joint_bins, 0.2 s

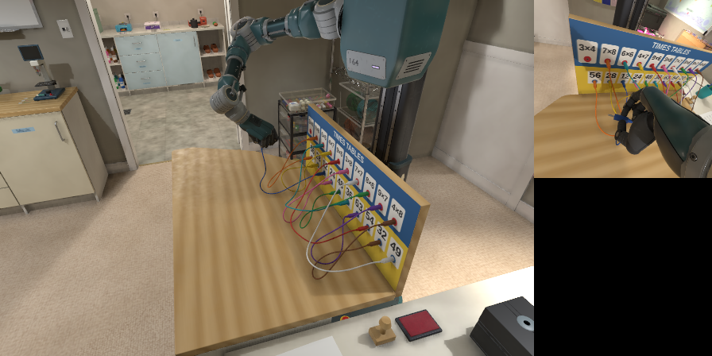R joints 62 68 -95 111 -73 79 92, 272 -241 186, -23 -19 -95, -64 77 0, 0, tips 18 35 106, 19 56 108, 6 45 63, -10 43 56, -22 42 51. Torso joints 859. Base. Camera 771 601 689, -43 -72 -55, -85 53 -4

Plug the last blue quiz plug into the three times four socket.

117 151 127 140 135 103 153 1 128 126 129 127 129 128 128 128 128 128 128 128 128 128 128 128 128 128 128
